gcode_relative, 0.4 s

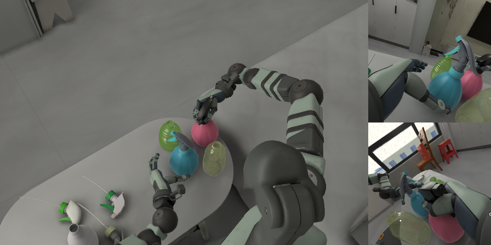R 434 -334 561, -57 79 -21, 82 54 -17, 5, tips 17 37 100, 18 50 103, 4 59 104, -8 36 49. L 421 -162 519, 10 -92 -37, -99 -11 0, 81, tips 13 20 98, 18 -98 99, 4 -99 100, -10 -99 97. Camera 42 234 1624, 35 -41 -84, -76 -65 1

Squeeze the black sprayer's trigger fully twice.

T1 G91 G1 X3.5 Y2.8 Z0.4 A0.0 B0.0 C0.0 S0.0
T1 M100 (thumb) -2.9 -4.9 3.9
T1 M100 (index) 0.0 3.9 2.0
T1 M100 (middle) -0.1 2.1 2.0
